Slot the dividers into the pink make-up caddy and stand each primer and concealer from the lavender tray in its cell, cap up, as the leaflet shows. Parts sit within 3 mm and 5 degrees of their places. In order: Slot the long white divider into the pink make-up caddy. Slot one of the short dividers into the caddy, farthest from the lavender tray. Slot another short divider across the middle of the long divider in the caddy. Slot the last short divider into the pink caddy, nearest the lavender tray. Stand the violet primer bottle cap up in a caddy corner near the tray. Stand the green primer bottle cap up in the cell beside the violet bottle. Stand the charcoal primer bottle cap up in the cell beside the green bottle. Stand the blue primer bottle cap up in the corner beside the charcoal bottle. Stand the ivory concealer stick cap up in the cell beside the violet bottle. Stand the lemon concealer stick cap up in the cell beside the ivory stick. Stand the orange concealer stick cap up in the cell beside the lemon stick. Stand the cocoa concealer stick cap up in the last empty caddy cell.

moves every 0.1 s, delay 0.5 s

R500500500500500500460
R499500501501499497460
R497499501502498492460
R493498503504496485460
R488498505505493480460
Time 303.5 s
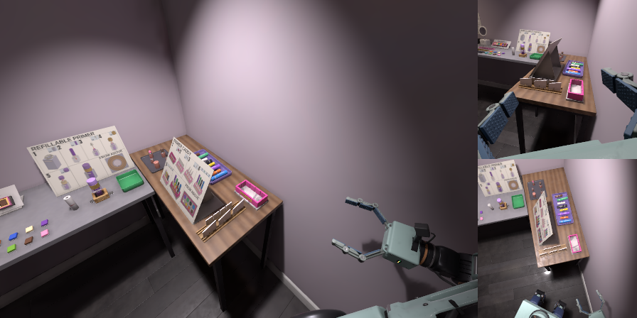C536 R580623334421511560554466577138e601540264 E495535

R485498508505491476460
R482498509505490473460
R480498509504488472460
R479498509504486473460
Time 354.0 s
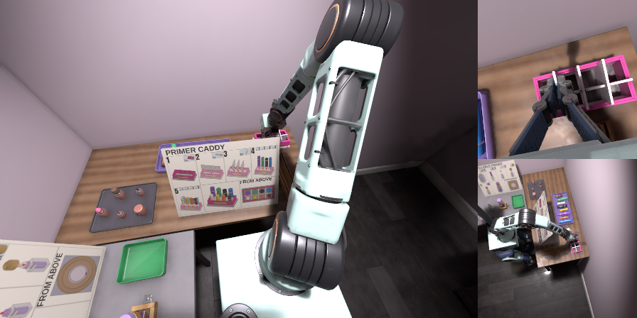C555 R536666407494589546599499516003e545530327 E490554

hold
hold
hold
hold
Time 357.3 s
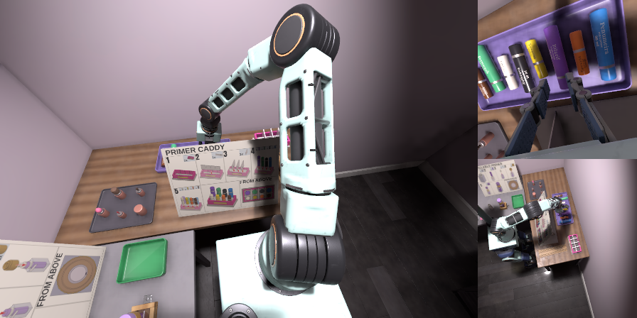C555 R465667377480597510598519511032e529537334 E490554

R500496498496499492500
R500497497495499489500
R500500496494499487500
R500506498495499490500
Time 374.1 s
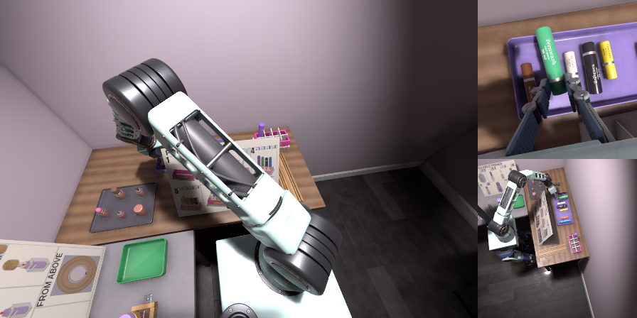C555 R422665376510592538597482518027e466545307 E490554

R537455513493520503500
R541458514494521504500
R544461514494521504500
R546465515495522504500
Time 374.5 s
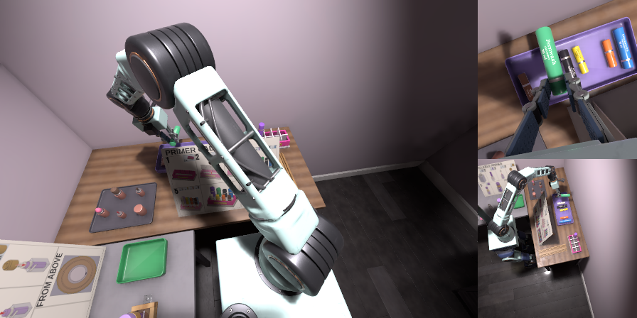C555 R431642379514596525599486500027e477534310 E490554

R547470516496523505500
R549473519497524507500e524491503
R549477523497524508500e524494505
R549483526497523510500
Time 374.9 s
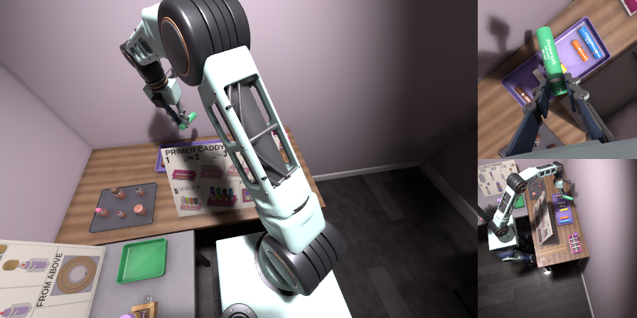C555 R448622384514598511595490471027e490527312 E490554

R551487528498523511500
R552492527499523513500
R553495526499523515500
R554501523499522518500
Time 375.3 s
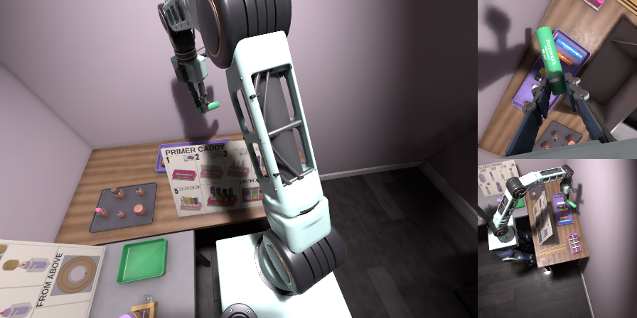C555 R469609392506600502580496440027e501522313 E490554

R554505520499521520500
R554509515499521522500
R552513510499520523500
R548517505499518525500e543510504
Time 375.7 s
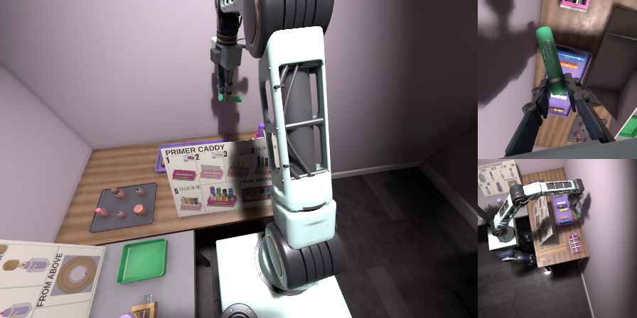C555 R491605403487599500553507416027e515521318 E490554

R544520500498517526500
R539525496498515526500
R534528493498514526500
R529534492497513526500
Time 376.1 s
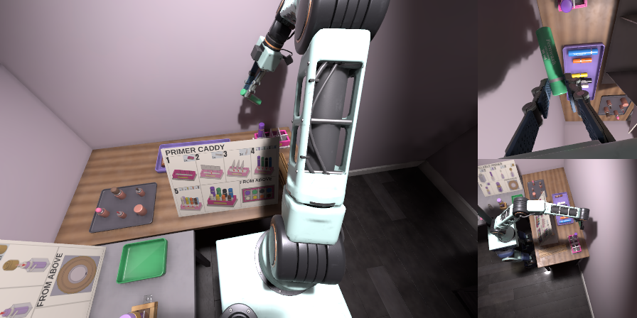C555 R514608410458590506520516403027e533523321 E490554

R523536492496511524500
R516535495496508519500
R511531498497506513500
R505525500498504508500
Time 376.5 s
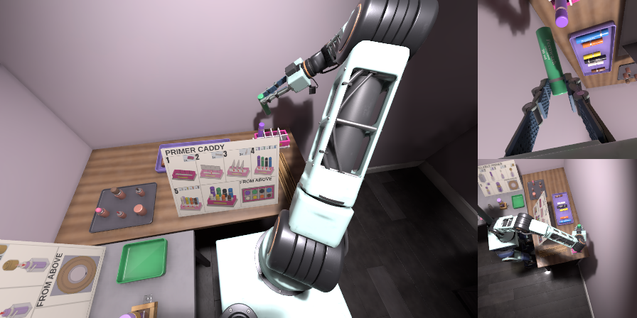C555 R533618410429568519489515402027e553529323 E490554

R502518500
R501510500500501501500
R500503500
hold
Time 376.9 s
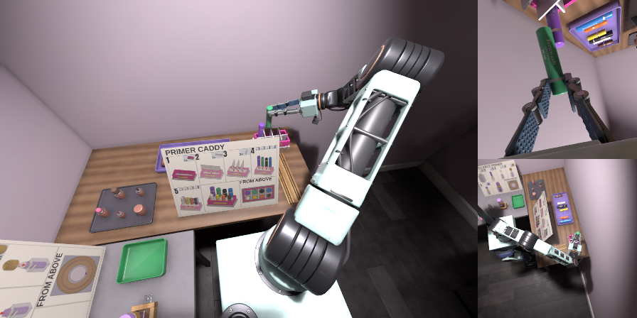C555 R541633407414543528471503404027e572545326 E490554

hold
R503499503
R506498507500501500500
R507498508499502501500
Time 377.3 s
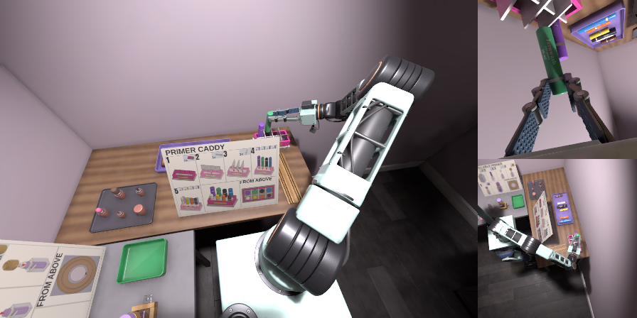C555 R543640407412538530468501405027e577553328 E490554

R506499507500502501500
R504499504
R501499502500501500500
hold
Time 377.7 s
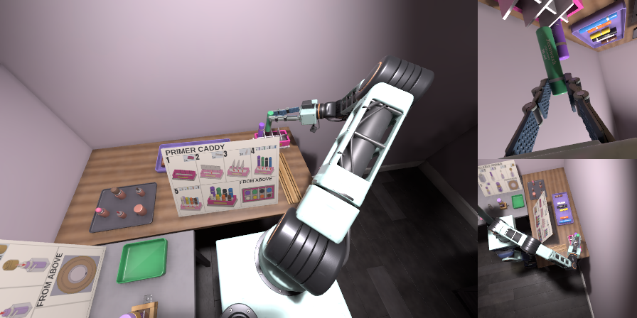C555 R543639408413538530468501405027e577553329 E490554

hold
R500506504500500501500
R500512507499501501500
R500518505
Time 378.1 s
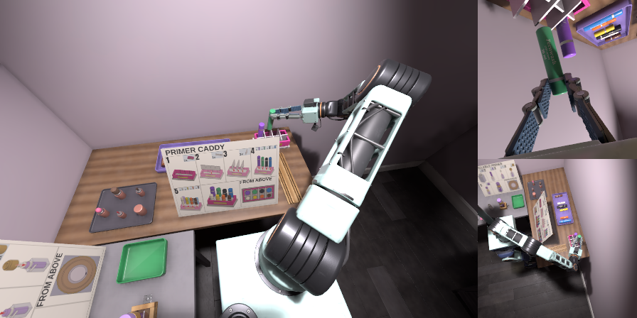C555 R545639410413538532466500406027e577555329 E490554

R501523501
R502532499
R504541499
R505544499e499519508
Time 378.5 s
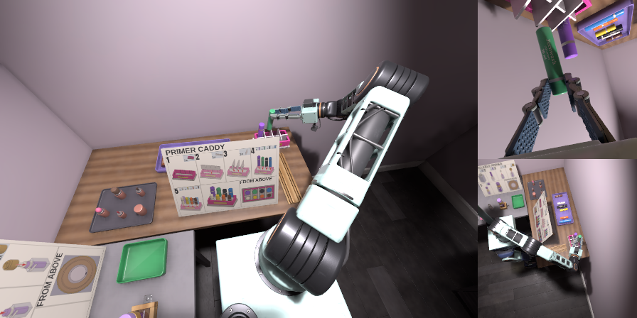C555 R545640412413537532465499406027e578556330 E490554

R506543499e497517508
R507537499
R500509501
hold
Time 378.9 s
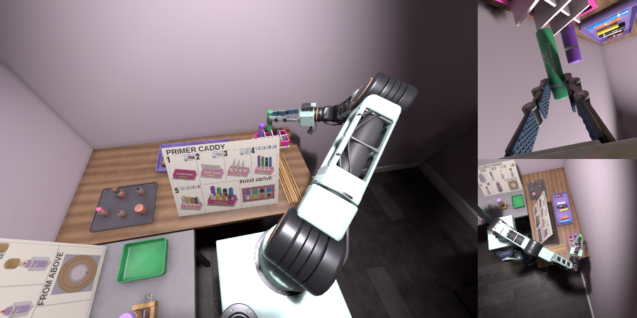C554 R544645414411532533466500406026e580563333 E490554

hold
hold
hold
hold
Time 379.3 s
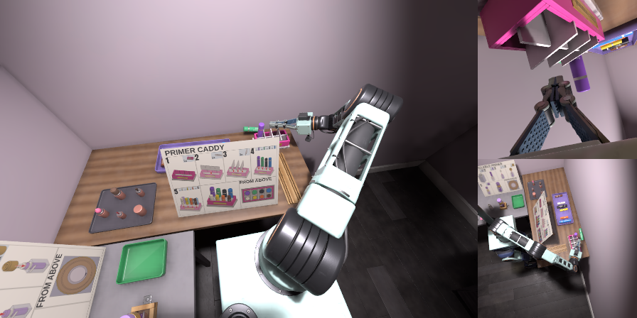C555 R545658412412536532465499406000e579571334 E490554

hold
hold
hold
hold
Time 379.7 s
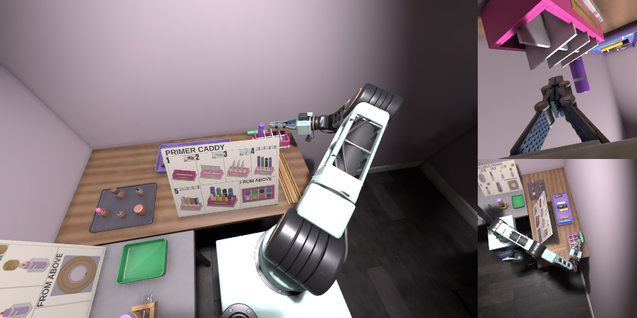C555 R545658412413537532465499406000e579571334 E490554

R500489500500500500535
R500477499
R498464495501501495500
R495455490503502490500
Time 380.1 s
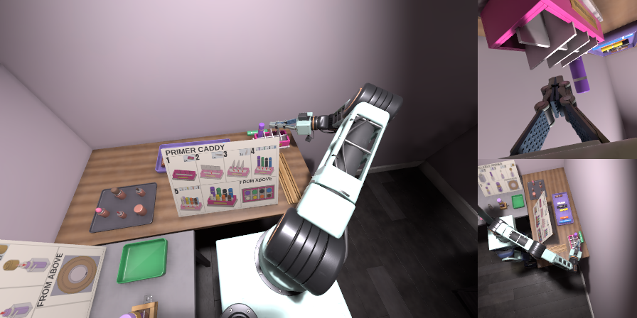C555 R545658412413537532465499406000e579570334 E490554

R490449482504503484500e481422466
R487451474504503479500e471418455
R483455470505502474500e461420447
R480464469504502471500e451431445
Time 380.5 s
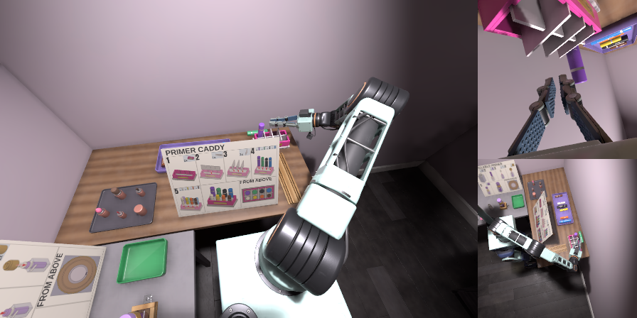C555 R545652412414538533464499407017e579566333 E490554

R479473473503502469500
R478482478502501469500
R479491487501500471500
R482498494500500474500
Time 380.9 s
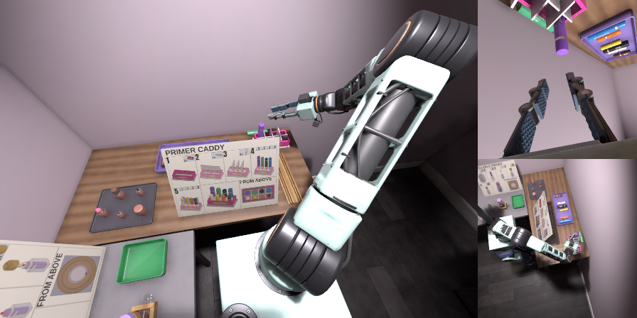C555 R541630403429557541461516409035e570534319 E490554

R484503501499500478500
R486505504499499483500
R488508507499499485500
R489511507498500485500
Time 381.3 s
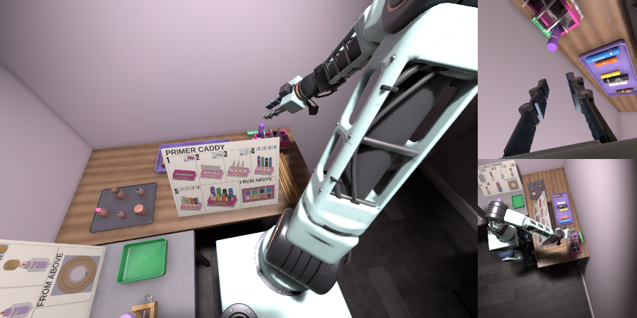C555 R532620392462580546471537412035e547509296 E490554

R488515510497500484500
R487520514497500482500
R485531521496500478500
R483541528495500474500
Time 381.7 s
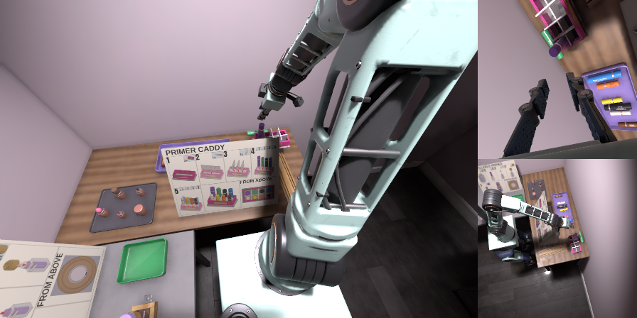C555 R526621392489588545484543411035e532505291 E490554

R483549532494500474500
R486552531494500476500
R491552526495500480500
R494551521495500484500
